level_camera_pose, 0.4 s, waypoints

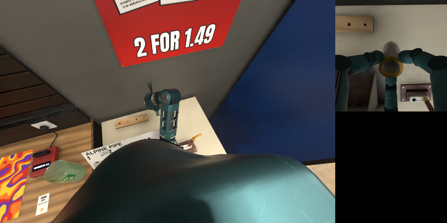R -71 598 374, -6 95 30, 97 13 -20, 26, tips 0 -22 151, 19 11 151, -18 10 151. Base. Camera 856, 0 87 50, 100 0 0
R482649343494595530597513480026t500500500i500500500m500500500 B500500500

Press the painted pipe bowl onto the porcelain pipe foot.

R507650327487595527575527440012t500526486i467482476m533481475
